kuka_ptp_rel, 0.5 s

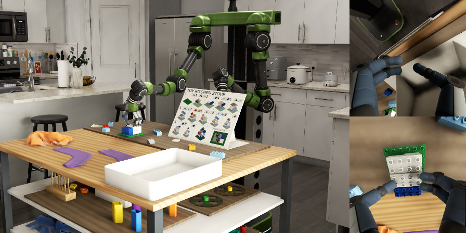R joints -8 41 57 140 100 91, 694 -205 933, 0 0 -100, -1 100 0, 44, tips 0 -30 129, 12 30 131, -12 30 131. L joints -26 -14 142 138 110 55, 342 170 994, 0 0 -100, 64 77 0, 20, tips 0 19 129, 12 -18 131, -12 -18 131. Torso joints 669. Base. Camera 2232 1605 1410, -71 -68 -18, -69 72 0

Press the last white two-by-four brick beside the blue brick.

R: PTP_REL {A1 0.03, A2 -0.37, A3 -2.40, A4 0.37, A5 -2.14, A6 1.74}
R: GRIP(28.7)
L: PTP_REL {A1 0.15, A2 0.36, A3 -0.32, A4 0.05, A5 0.05, A6 -0.19}
L: GRIP(20.0)
